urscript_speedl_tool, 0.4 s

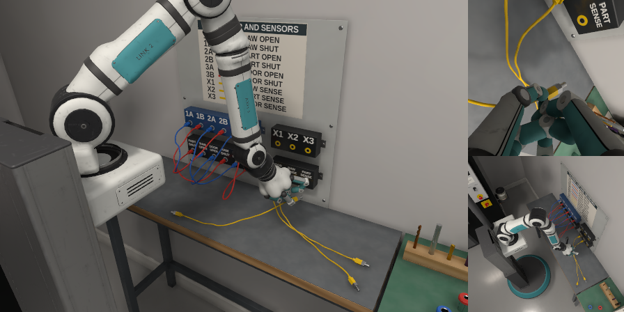R 151 624 904, 50 81 32, 73 -19 -66, 14, tips 0 -9 146, -14 4 120, 15 22 108, -7 6 148, 20 7 92. Base. Camera 1646, -2 46 89, 100 4 0

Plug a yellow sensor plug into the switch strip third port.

speedl(in_tool([0.080, -0.032, 0.049, 0.40, 0.04, -0.57]), a=5)
rq_move(255)
set_thumb([0.000, 0.000, 0.000])
set_index([0.000, 0.000, 0.000])
set_middle([0.000, 0.000, 0.000])
set_ring([0.000, 0.000, 0.000])
set_little([0.000, 0.000, 0.000])
set_base([0.000, 0.000, 0.000])
